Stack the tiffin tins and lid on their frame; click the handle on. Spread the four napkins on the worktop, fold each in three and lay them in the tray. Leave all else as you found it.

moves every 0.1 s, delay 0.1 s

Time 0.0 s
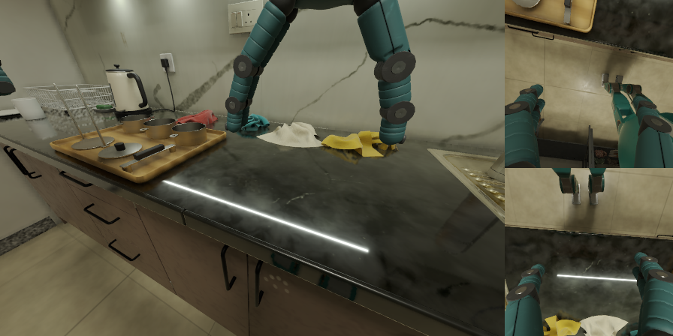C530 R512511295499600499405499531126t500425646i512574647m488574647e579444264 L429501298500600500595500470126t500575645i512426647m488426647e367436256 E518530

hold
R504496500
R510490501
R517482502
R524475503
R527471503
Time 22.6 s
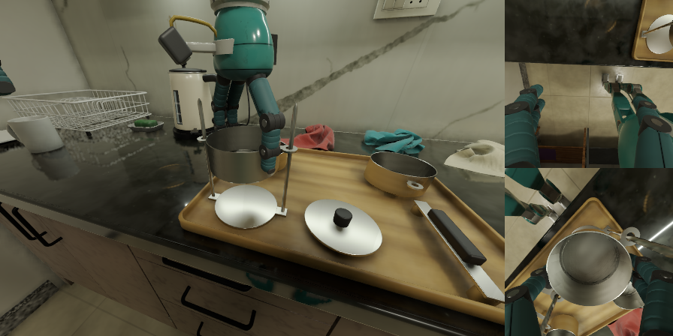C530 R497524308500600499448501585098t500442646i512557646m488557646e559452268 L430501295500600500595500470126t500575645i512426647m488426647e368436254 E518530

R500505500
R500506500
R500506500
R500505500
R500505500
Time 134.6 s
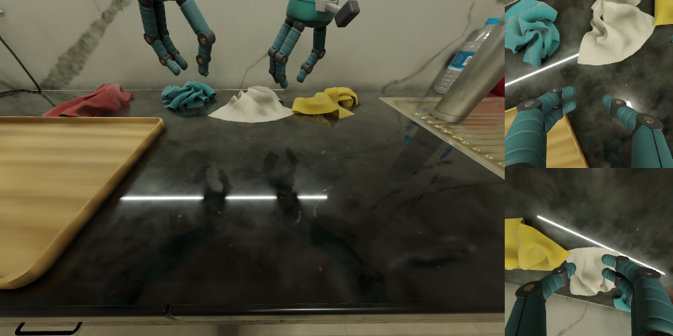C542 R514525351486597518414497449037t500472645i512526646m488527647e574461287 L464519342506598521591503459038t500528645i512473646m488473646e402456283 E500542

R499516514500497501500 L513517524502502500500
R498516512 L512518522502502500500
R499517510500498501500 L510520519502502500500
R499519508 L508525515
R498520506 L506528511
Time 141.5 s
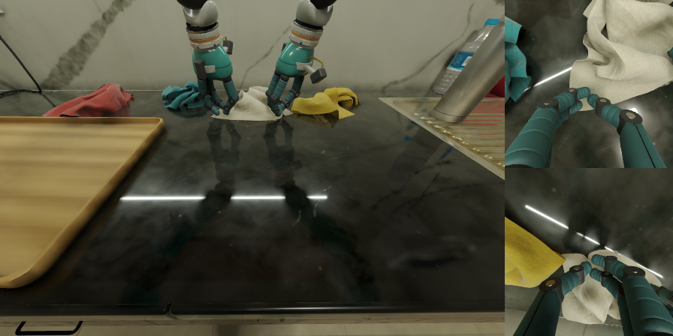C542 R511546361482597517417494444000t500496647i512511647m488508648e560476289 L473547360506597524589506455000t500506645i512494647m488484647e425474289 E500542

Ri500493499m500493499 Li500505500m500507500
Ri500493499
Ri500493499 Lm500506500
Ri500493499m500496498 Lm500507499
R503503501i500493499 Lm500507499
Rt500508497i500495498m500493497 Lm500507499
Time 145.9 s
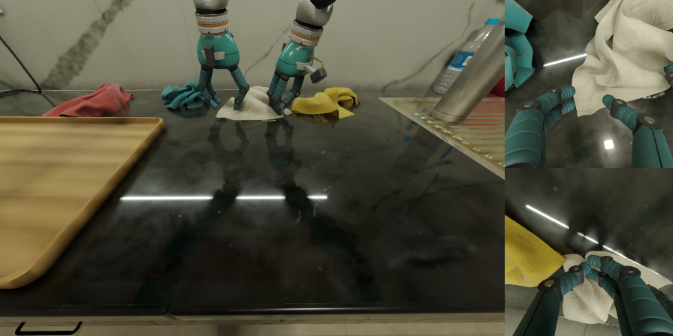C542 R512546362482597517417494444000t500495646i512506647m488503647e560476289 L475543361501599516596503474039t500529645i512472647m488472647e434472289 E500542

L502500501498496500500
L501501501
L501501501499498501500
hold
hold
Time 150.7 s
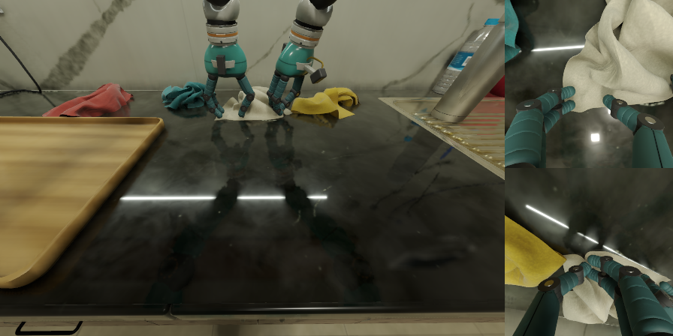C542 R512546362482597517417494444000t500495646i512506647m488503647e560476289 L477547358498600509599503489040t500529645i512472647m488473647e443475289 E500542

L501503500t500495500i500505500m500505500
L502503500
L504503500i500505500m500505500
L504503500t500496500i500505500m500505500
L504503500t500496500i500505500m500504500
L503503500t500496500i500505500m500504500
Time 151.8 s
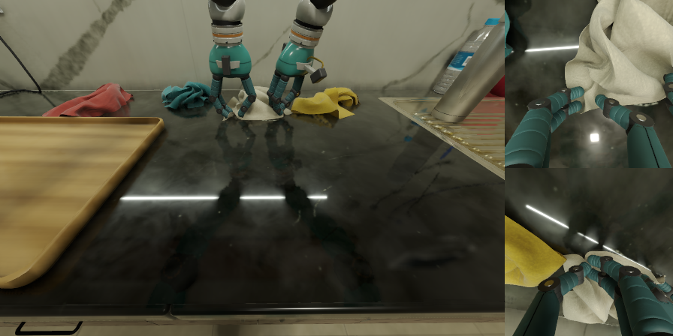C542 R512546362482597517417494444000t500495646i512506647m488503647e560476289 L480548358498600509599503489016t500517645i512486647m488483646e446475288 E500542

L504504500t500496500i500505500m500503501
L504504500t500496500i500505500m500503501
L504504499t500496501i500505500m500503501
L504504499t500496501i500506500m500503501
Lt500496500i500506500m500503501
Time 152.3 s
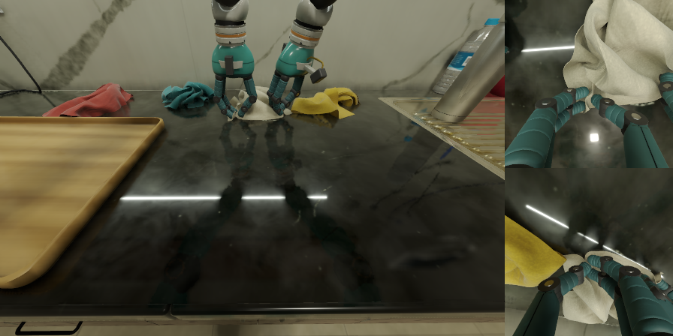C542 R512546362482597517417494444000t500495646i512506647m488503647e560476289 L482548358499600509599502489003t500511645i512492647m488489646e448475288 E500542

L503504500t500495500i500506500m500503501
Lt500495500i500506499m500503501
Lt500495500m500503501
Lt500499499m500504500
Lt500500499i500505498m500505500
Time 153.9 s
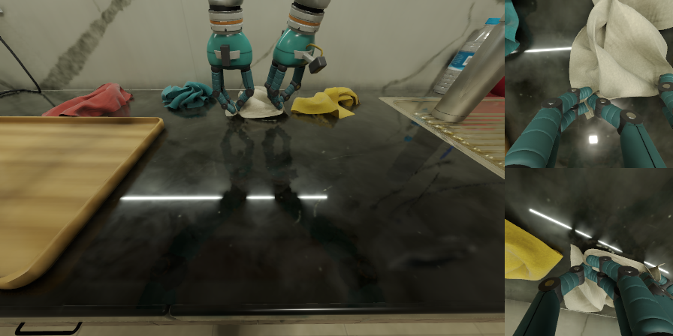C542 R510541358484597520414496450000t500496646i512504646m488502647e565471289 L481543355500599512599502490000t500506645i512497647m488497645e435471289 E500542

R497474491501506501500t500520488i500486493m500484492 L496473493502501498500
R499474493500505501500 L498473493502501498500
R499473493500504501500e507482499 L499473494502500498500
R499474493500504501500e507482498 L499473495502500498500
R499473494501504501500 L499473495502501498500
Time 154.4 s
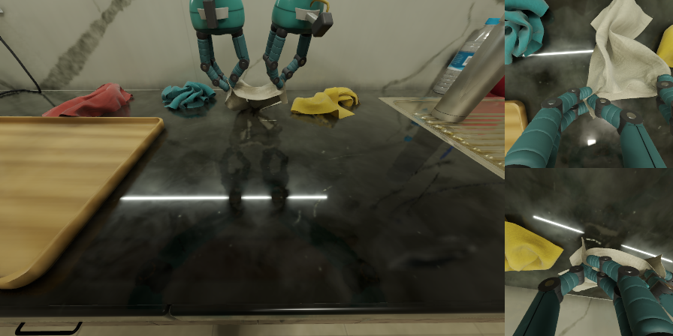C542 R508525353485596522408495461000t500496646i512505646m488501647e571462288 L479527351504598518599498490000t500506645i512497647m488497645e423462289 E500542

R499473494500504501500 L498473495502501498500
R500473493500504501500 L499473495502500498500
R499473494501504502500 L499473495502500498500
R499473494501504502500 L499472495502500498500
R499472493500504501500 L499472494502501498500
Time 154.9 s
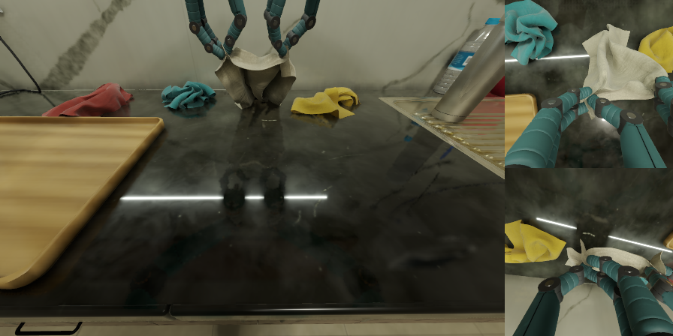C542 R508509349485596525406493468000t500496646i512505646m488502647e574454287 L478511348508597522599495489000t500506644i512497647m488497645e416454287 E500542

R499472493500504501500 L498472494502501499500
R499473494501504501500e502482496 L498472495502500499500
R500473494501504501500 L499473495502500498500
R499474494500504501500 L499475496502500498500
R499479495500503501500 L499479496502500499500
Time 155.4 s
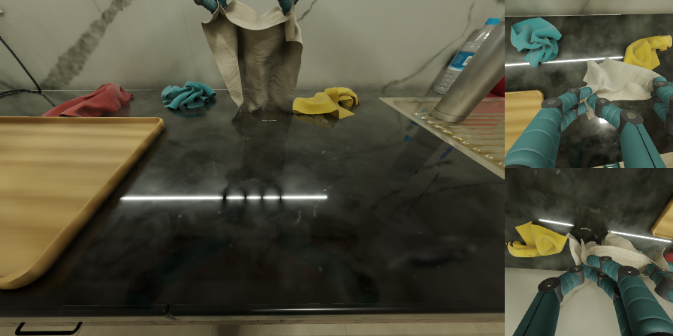C542 R508495346485595528404492474000t500496646i512505646m488502647e576445285 L478497346511596526599492488000t500506644i512497647m488496645e412446284 E500542

R500484497500503501500 L499483497502501499500
R500488498 L499488498
R500492498500501500500 L500493499
hold
R500500500
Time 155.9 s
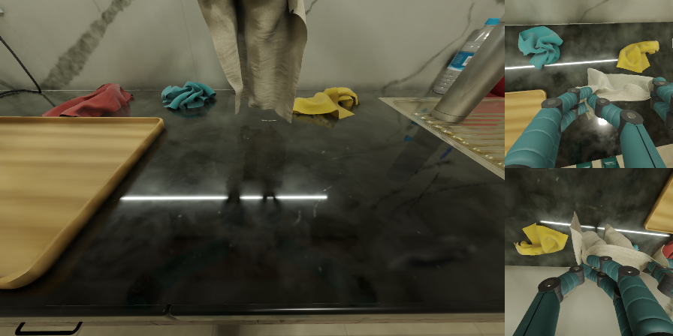C542 R507485344485595529403491479000t500496646i512505646m488502647e576441284 L477486344513595529599490487000t500506644i512497647m488496645e410442283 E500542

hold
hold
hold
hold
hold
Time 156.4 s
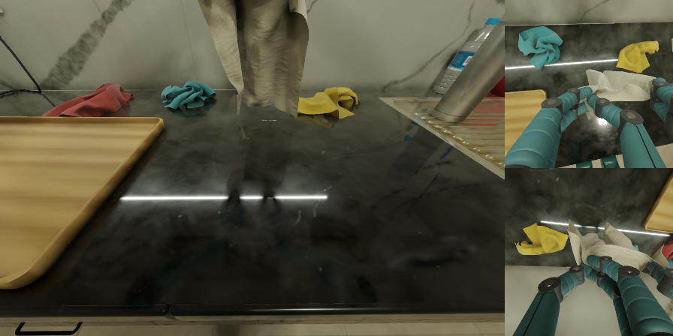C542 R507485344485595529403491479000t500496646i512505646m488502647e576441284 L477486344513595529599490487000t500506644i512497647m488496645e410442283 E500542

R500502501 L500500501
hold
R500502501
hold
hold
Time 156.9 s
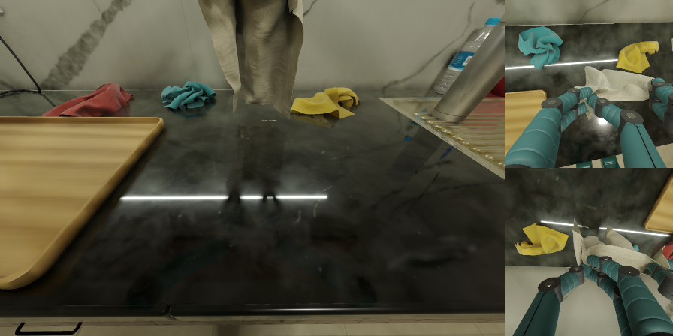C542 R507485344485595529403491479000t500496646i512505646m488502647e576441284 L477486344513595529599490487000t500506644i512497647m488496645e411442283 E500542

hold
hold
hold
hold
hold
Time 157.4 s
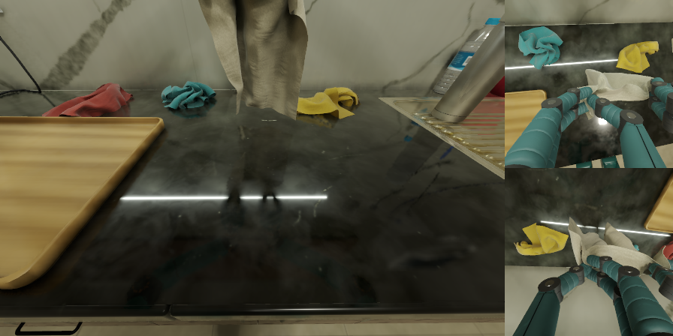C542 R507486344485595529403491479000t500496646i512505646m488502647e576441284 L477486344513595529599490487000t500506644i512497647m488496645e411442283 E500542

hold
hold
hold
hold
hold
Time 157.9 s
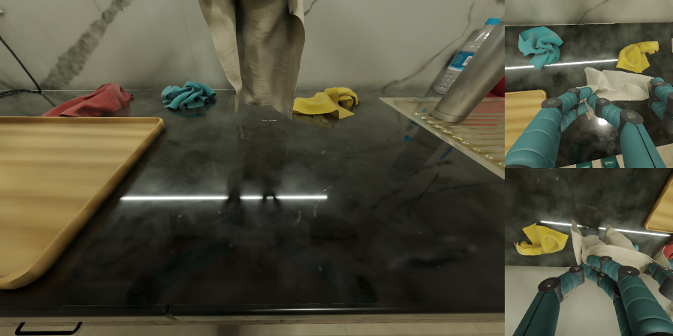C542 R507486344485595529403491479000t500496646i512505646m488502647e576441284 L477486344513595529599490487000t500506644i512497647m488496645e411442283 E500542

hold
hold
hold
hold
hold
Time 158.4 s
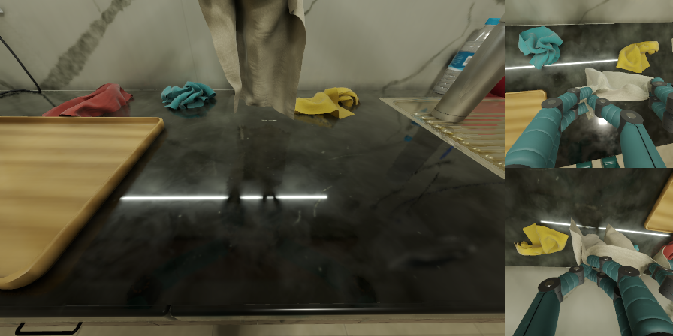C542 R507486344485595529403491479000t500496646i512505646m488502647e576441284 L477486344513595529599490487000t500506644i512497647m488496645e411442283 E500542

hold
hold
hold
hold
hold
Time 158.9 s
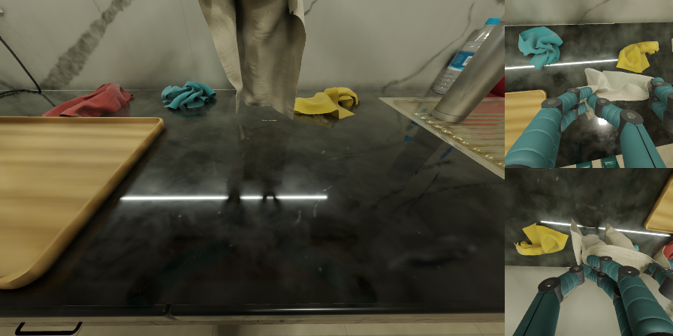C542 R507486344485595529403491479000t500496646i512505646m488502647e576441284 L477486344513595529599490487000t500506644i512497647m488496645e411442283 E500542

R501504503500501500500 L500504503500499500500
R501508506498503499500 L499509507499498501500
R502513509497504498500 L498514509497498501500
R502516510496505498500 L497517509496498502500
R502521503495505498500 L498521503496497502500
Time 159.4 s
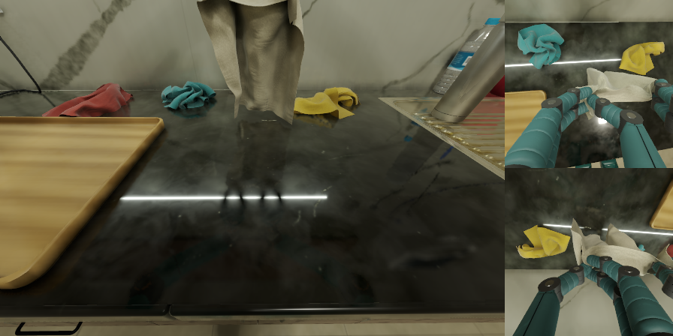C542 R508490347488596526402492484000t500496646i512505646m488502647e573443285 L477491347511596526599491489000t500506644i512497647m488497645e413444284 E500542

R502524494495505498500 L499524494496497502500
R501525485496504499500 L500525485496498501500
R500525479496503499500e509506499 L500525478495498501500
R500524476496503499500 L499525476495498501500
R500525476496503499500 L499525475496498500500
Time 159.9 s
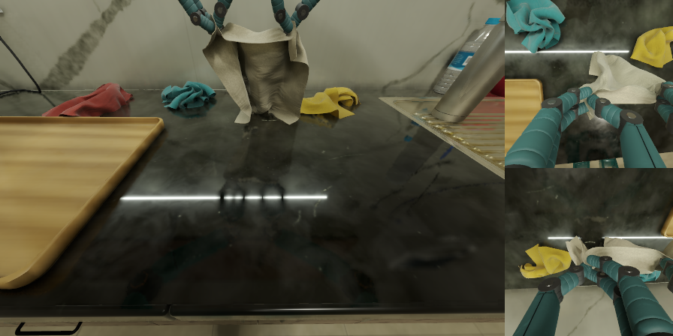C542 R509503340493598518400494493000t500496646i512505646m488501647e573448286 L476504340507598518600494495000t500506644i512497647m488497645e412449285 E500542

R500525476495503500500 L499525476496498500500
R499525476495503500500 L500525476495498501500
R500525476496503499500 L500524476495498501500
R500524475496502499500 L500524475496498501500
R499523474496501500500 L500524474496499500500
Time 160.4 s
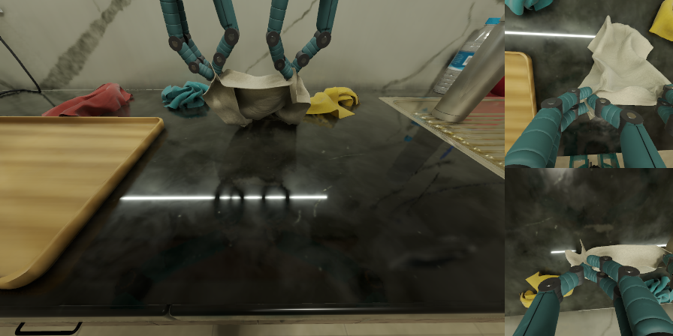C542 R509517326495599511400495499000t500496646i512505646m488501647e577453286 L476518326506599511600494499000t500506644i512497647m488497645e407455285 E500542

R500523474496501500500e506507498 L500523474496500500500
R500523474497500499500 L500522474497500501500
R500522474497500499500 L500522473497500501500
R500523473496500500500 L500523473496500500500
R500522473497500500500 L500522473497500500500
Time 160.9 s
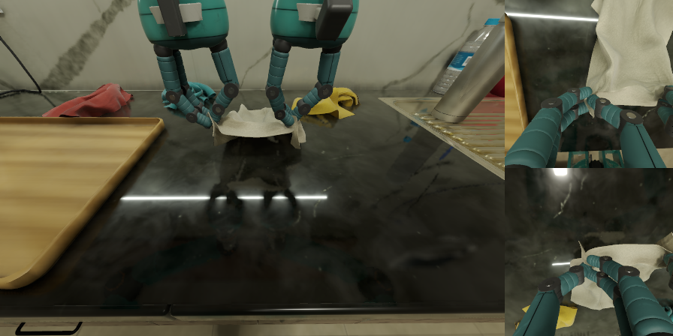C542 R509530311496600505400496500000t500496646i512505646m488501647e580459285 L476531311505600505600495500000t500506644i512497647m488497645e404461284 E500542

R500521473498500499500 L500521473497500501500e498507499
R499520472498500499500 L500520472
R499519471498500499500 L500518471498500501500
R500517471498500499500 L500517471498500502500
R500513474499500498500 L500513474499500502500
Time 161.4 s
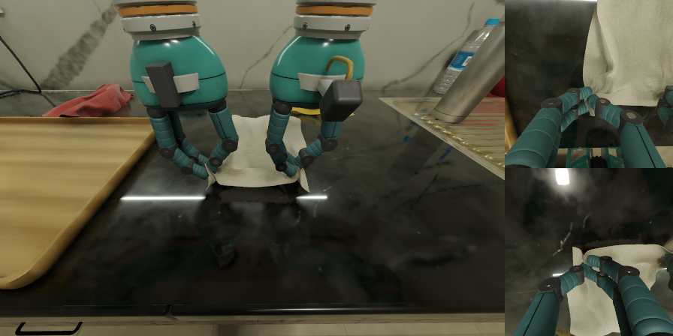C542 R508541296497600501400497500000t500496646i512505646m488501647e582465285 L476542296503600500600497500000t500506644i512497647m488497645e403466283 E500542

R500510478 L500510477500500502500
R499507483500500499500 L500508483
R500505488 L500506488
R500503494 L500503494
hold
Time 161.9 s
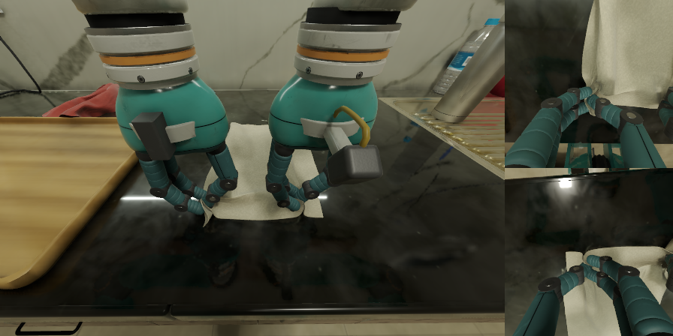C542 R508545286499600500400499500000t500496646i512505646m488501647e581468285 L477547286501600501600499500000t500506644i512497647m488497645e403470283 E500542

Rt500523487i500484492m500483491
Rt500526484i500481490m500480489
Rt500529480i500478488m500477486
Rt500533477i500475486m500474484
Rt500535473i500472483m500472481
Rt500538469i500470481m500469479
L500499499
L500498499
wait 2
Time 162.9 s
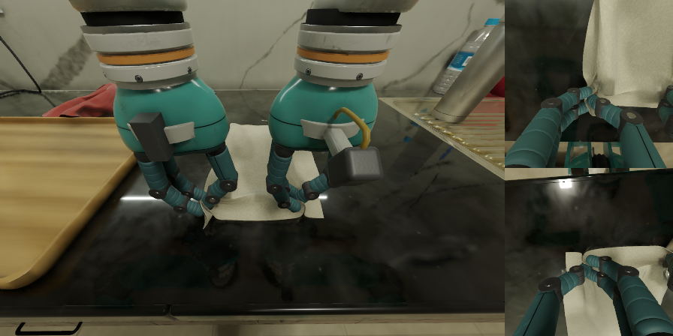C542 R508545286499600500400499500000t500496646i512504646m488501647e581468285 L477546285501600500600499500000t500506644i512497647m488497645e403470283 E500542

hold
R500501499 L500501500
R500502499 L500503500
L500505500
R500502500 L500505500
L500503500
L500503500
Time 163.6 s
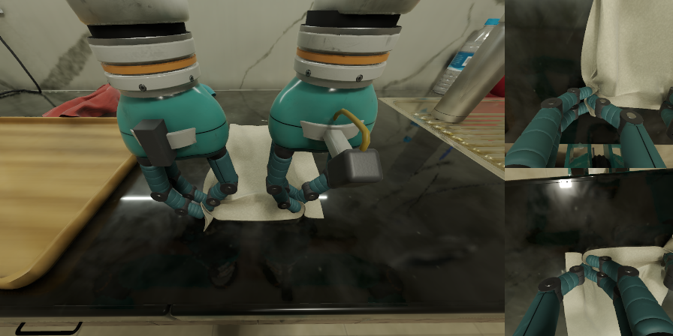C542 R508546286499600500400499500000t500496646i512504646m488501647e581468285 L477548285501600500600499500000t500505644i512497647m488497645e404471283 E500542

hold
L500502500
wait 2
R501501500t500533474i500475484m500474482 L499502500t500469477i500528481m500522486
R503501500t500512489i500493494m500493493 L497502500t500490492i500507493m500503496
R503502500t500485499i500516500m500518500 L496502500t500516500i500482499m500481501
R503501500t500475500i500524501m500526500 L496501500t500527502i500473500m500473503
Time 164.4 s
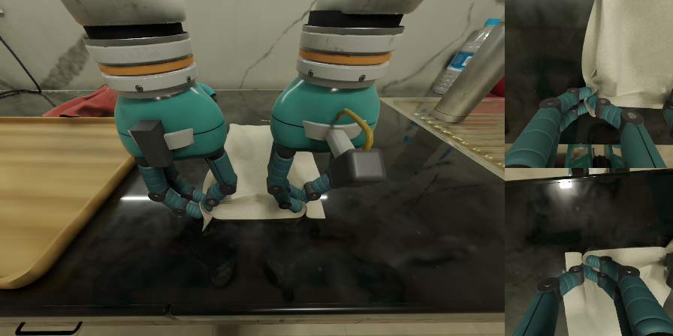C542 R509546286499600500400499500000t500496644i512504645m488502645e581468285 L476548285501600500600499500000t500506643i512496646m488496644e403471283 E500542

R503500500t500472502i500527502m500529502 L497500500t500530503i500470501m500471503
R503499500t500483501i500515501m500516501 L497500500t500517501i500474500m500484501
R503500500t500495500i500505500 L496501500t500505500i500481499m500494500
R502500501m500501500 L496501500i500487499
R502501501i500499500 L497501500t500495499i500503500m500504499
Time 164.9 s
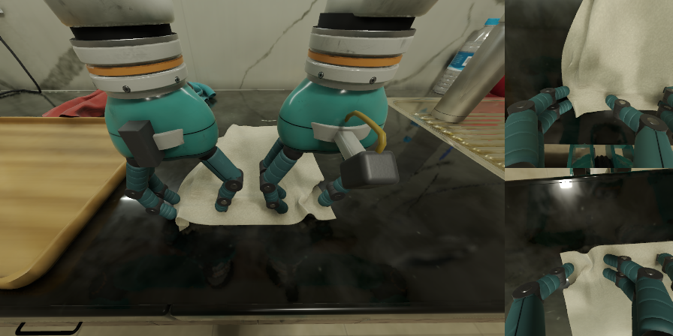C542 R511546286499600500400499500042t500470645i512529646m488528647e583468284 L474548285501600500600499500051t500533645i512462645m488468647e401470282 E500542

R503501500 L497501500t500485497i500517499m500512498
R503502499 L496501500t500475492i500528496m500520495
R503502500 L497502500t500474490i500527494m500521494
R503502500 L497501500t500485495i500517497m500514497
R503502500 L497501500t500498501i500506500m500505500
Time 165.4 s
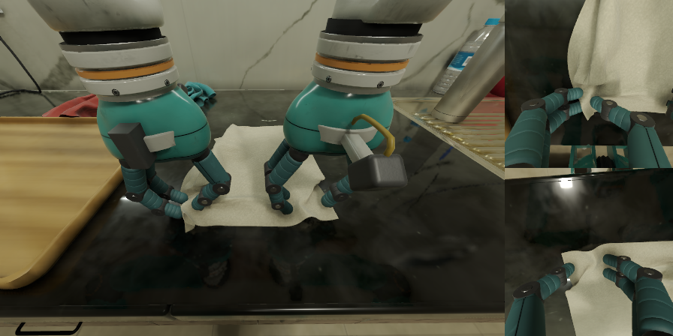C542 R512546286499600500400499500041t500470645i512528646m488528646e584469283 L472548285501600500600499500002t500507637i512487641m488488642e400470281 E500542

R503502500 L497501500t500506505i500499503m500499503
R503502500 L497501500t500507505i500497503m500497503
R503502500500500499500 L496502500t500506504i500497503
R503502500 L496502500t500504503i500497502m500498502
R503502500t500503500i500497500m500497500 L497502500t500503502m500498502
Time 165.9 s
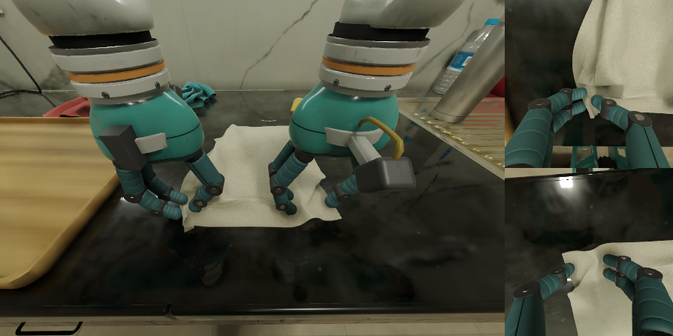C542 R514547286500600500400500500041t500470645i512528646m488528646e586469283 L470549285501600500600499500006t500512643i512490643m488489644e398470280 E500542

Rt500508498i500494499m500493499
Rt500513497i500490498m500490498 Li500496502m500497501
Rt500509498i500492499 L499503500t500502501
Rt500504500i500495500m500496500
Rt500490503i500507502m500508502
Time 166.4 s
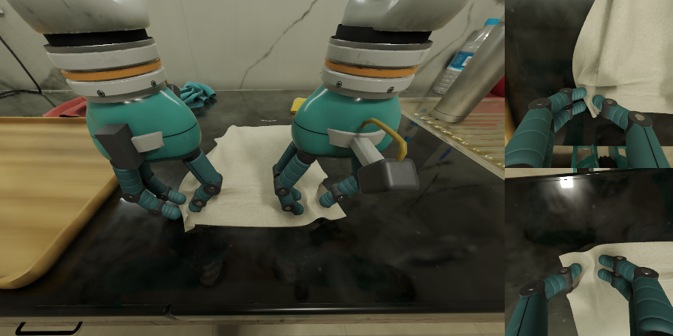C542 R514547286500600500400500500022t500482643i512522645m488520645e586469283 L470548285501600500600499500008t500514644i512489644m488489645e397470280 E500542

Ri500509502 Lt500502501i500496502
Ri500510502
Rt500495501i500509502m500505501 Lm500497501
Rt500496500i500507501m500504500
Rm500504500
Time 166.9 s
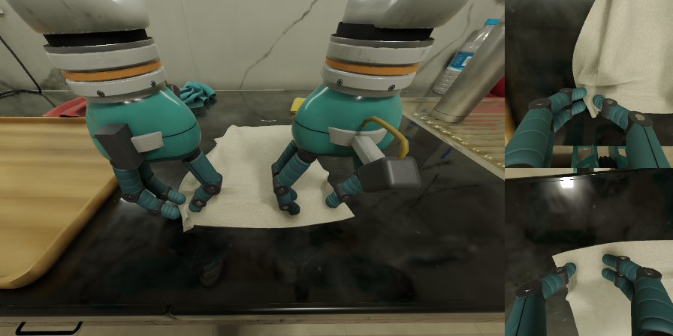C542 R514547286500600500400500500038t500472646i512528646m488527647e586468283 L470548286501600501600499500008t500514644i512489644m488488645e397470280 E500542

R499501500t500497500 L499502500t500503501i500495502
R499497500 L499497500500500501500t500507502i500491503m500493502
R499492500t500501500 L499491500t500512502i500486503m500488502
R500486500i500499500m500499500 L500484502t500512501i500486501m500487501
R502482501i500496500m500498500 L498479505t500509500m500490500
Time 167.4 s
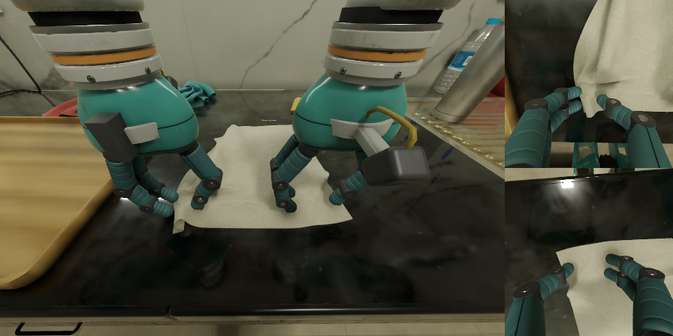C542 R514544286500600500400500500045t500469645i512533647m488530646e586467283 L470545285500600501600500500026t500522646i512479647m488480647e397469280 E500542

R504479505 L495477513i500495500
R506477509 L493477521
R508477511 L492477524
R510477512 L492477525
R510477512 L492478526500500501500
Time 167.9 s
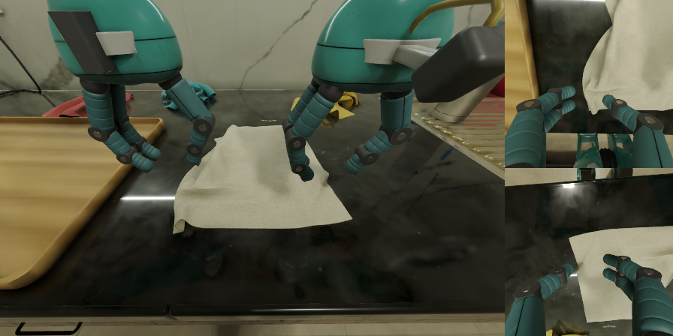C542 R517534289500600501400500500041t500470645i512529647m488528646e590460281 L467534294501600500600499500039t500529645i512473647m488472646e394461279 E500542

R510478513 L491478526
R511478513 L491478525
R510478512 L492478524
R508482510 L493482521
R506486508 L494485518
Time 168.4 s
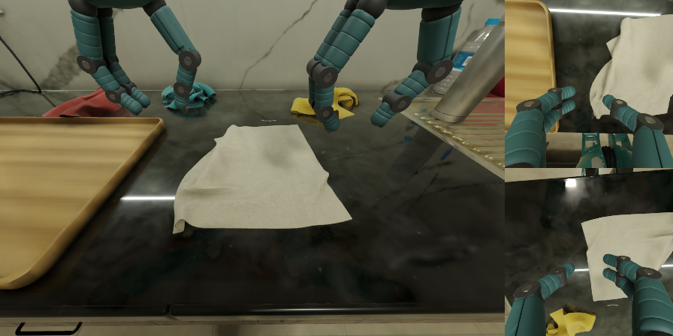C542 R523520296500600501400500500041t500470645i512529647m488528646e594453278 L462520309500600500600500500040t500529645i512472647m488472646e394455278 E500542

R505489507 L495489513
R504493504 L497493508
R502497502 L499497504
hold
hold
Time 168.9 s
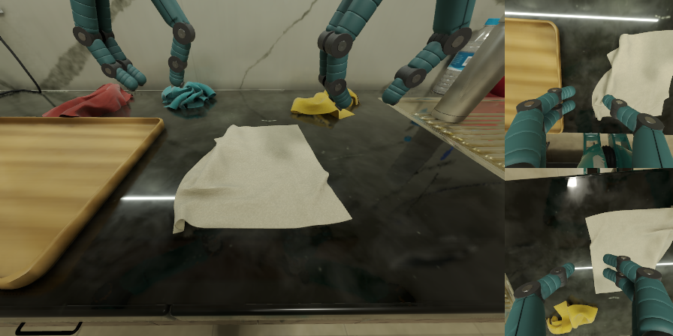C542 R525516299500600501400500500041t500470645i512529647m488528646e596451276 L460516314500600500600500500040t500529645i512472647m488472646e394453278 E500542

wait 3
R499499499 L500501500
hold
hold
R500501500499498500500t500499500i500501499m500502500 L500502501500500501500
R499502501499495500500t500490500i500510499m500510500 L501503502
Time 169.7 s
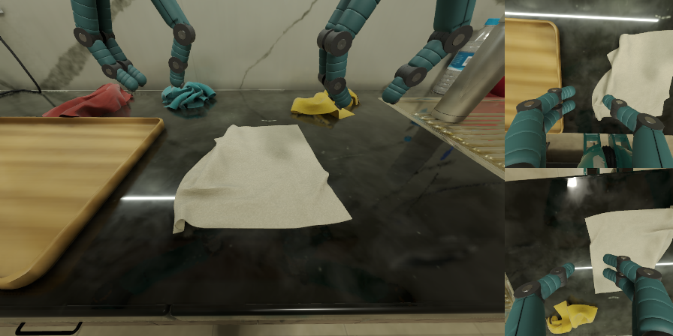C542 R525515299500600500400500500041t500470645i512529647m488528646e596451277 L460516314500600500600500500040t500529645i512472647m488472646e394453278 E500542

R498504502500492500500t500482500i500518500m500518500 L501504504500500501500
R498505502500490500500t500475500i500525500m500525500e498500502 L502506505500500501500
R498506502500487500500t500479500i500522500m500522500 L502507505500500501500
R497506503500485500500 L502508506500500502500
R497506503500484500500 L502508506500500502500
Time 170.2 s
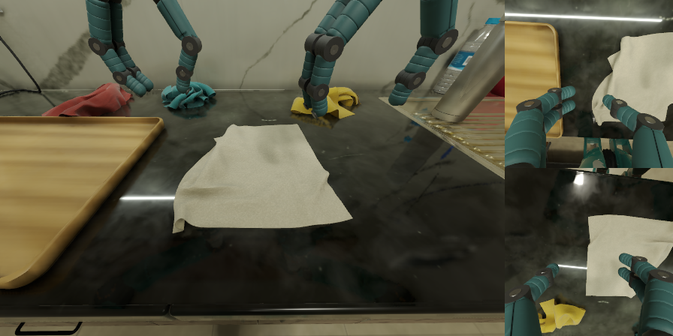C542 R524518300500600500402500480093t500445646i512554647m488554647e595451278 L460519316497600500600503500040t500529645i512472647m488472646e397454280 E500542

R497507503500484500500 L503509506500500502500
R497507503500484500500 L503509507
R497507503500484500500 L503508507500500502500
R497507503500483500500 L502508506
R497507503500483500500 L502508507500500502500
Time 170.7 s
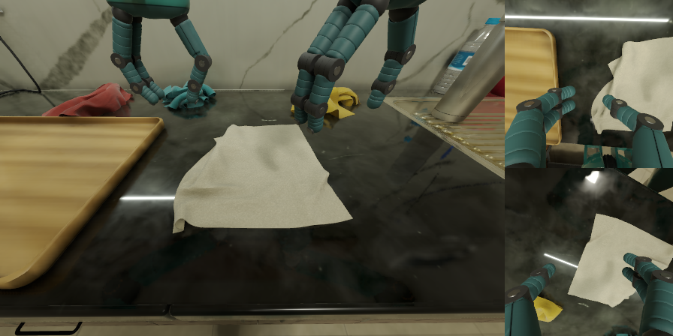C542 R522521301500600500411500454100t500441646i512558647m488558647e593454279 L462523320494600500600506500040t500529645i512472647m488472646e401456282 E500542

R497506503500484500500 L503509507
R497506503500484500500 L503509507500500502500
R496507503500484500500 L502509506
R496507503500484500500 L502508506500500501500
R497507503500484500500e496501502 L502508507500500502500
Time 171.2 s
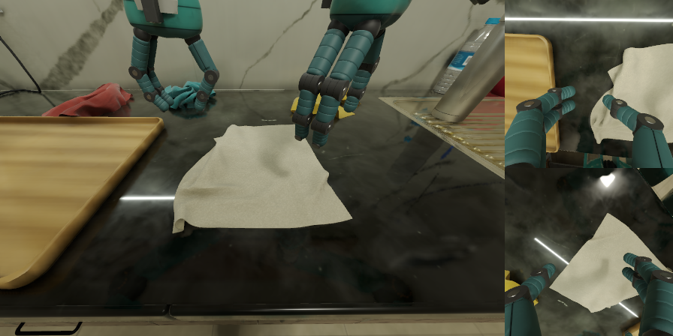C542 R520525303500600500432500426100t500441646i512558647m488558647e591457280 L463528324490600500600510500040t500529645i512472647m488472646e405459284 E500542

R497507503500484500500 L503509507
R497506503500484500500 L503509506500500502500
R497507502500484500500 L502509506
R497506503500484500500 L502508505501500501500
R497506503500484500500 L503509504501500501500
